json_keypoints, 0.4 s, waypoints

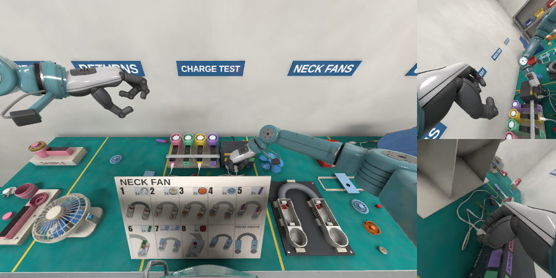R 482 -125 56, 1 1 -100, -7 100 1, 11, tips 15 32 125, 21 59 125, 4 58 125. L 455 180 403, 28 -41 -87, -50 71 -50, 19, tips 17 -23 106, 17 -71 108, 6 -43 74. Base. Head 0 46. Camera 136 0 602, 70 0 -72, 0 -100 0
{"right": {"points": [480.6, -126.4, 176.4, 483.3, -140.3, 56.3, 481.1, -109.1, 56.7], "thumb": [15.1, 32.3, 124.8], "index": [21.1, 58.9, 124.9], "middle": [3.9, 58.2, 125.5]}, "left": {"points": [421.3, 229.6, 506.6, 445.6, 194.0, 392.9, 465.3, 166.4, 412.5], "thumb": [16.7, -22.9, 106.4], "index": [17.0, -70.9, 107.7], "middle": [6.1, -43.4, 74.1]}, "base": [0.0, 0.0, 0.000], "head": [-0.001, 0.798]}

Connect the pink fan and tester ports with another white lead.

{"right": {"points": [484.4, -126.3, 176.4, 486.9, -134.8, 56.3, 485.5, -114.6, 56.6], "thumb": [17.3, 54.1, 117.6], "index": [20.5, 46.6, 120.0], "middle": [4.4, 50.1, 121.2]}, "left": {"points": [421.0, 229.4, 506.7, 445.2, 194.0, 392.9, 465.1, 166.0, 412.7], "thumb": [16.7, -22.8, 106.6], "index": [16.7, -70.8, 107.7], "middle": [6.1, -43.1, 73.1]}, "base": [0.0, -0.5, 0.000]}
